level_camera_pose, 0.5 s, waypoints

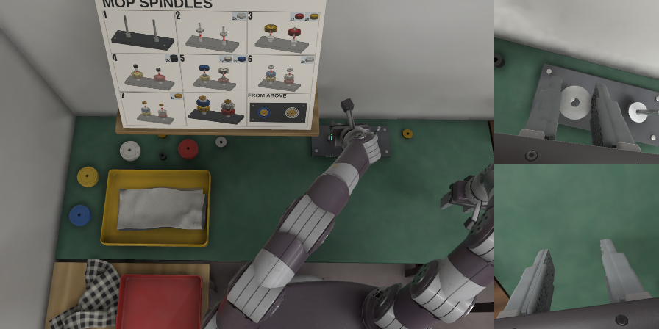R 544 1156 281, 0 100 -1, -98 0 19, 49. L 252 1139 501, -5 80 60, 100 1 7, 32. Base. Camera 1287, 0 95 32, 100 1 0
R636789320500600499402500519049 L563785375495580560600501507032 B500500500

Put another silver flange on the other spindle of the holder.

L563786379495579561600501507022
